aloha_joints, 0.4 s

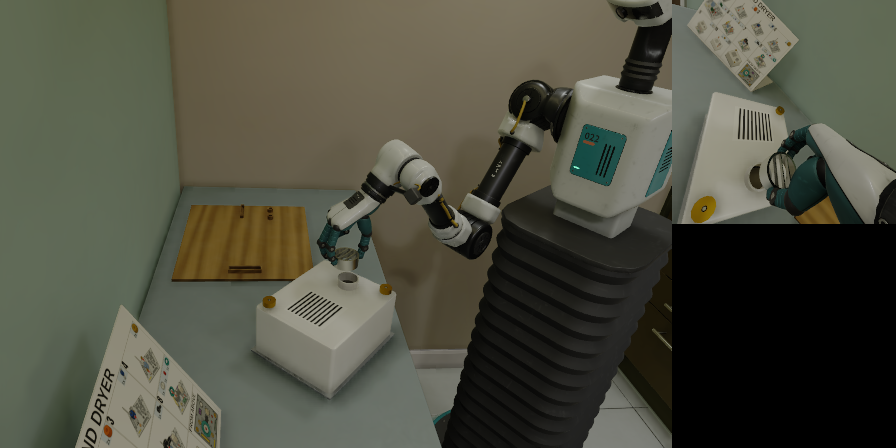R joints 23 3 115 -10 -102 15, 487 -275 187, 0 0 -100, 94 -34 0, 46, tips 15 14 124, 24 75 125, 6 75 125, -10 43 56, -22 42 51. Torso joints 433. Base. Camera 1142 363 761, -61 -63 -48, -74 66 8
[0.395, 0.044, 2.006, -0.168, -1.783, 0.255, 0.48, 0.015, 0.014, 0.124, 0.024, 0.075, 0.125, 0.006, 0.075, 0.125, -0.010, 0.043, 0.056, -0.022, 0.042, 0.051, 0.433, 0.000, 0.000, 0.000]

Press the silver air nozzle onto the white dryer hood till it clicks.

[0.358, -0.010, 1.977, -0.216, -1.714, 0.239, 0.32, 0.018, 0.054, 0.112, 0.021, 0.053, 0.120, 0.006, 0.057, 0.119, -0.010, 0.043, 0.056, -0.022, 0.042, 0.051, 0.433, 0.000, 0.000, 0.000]
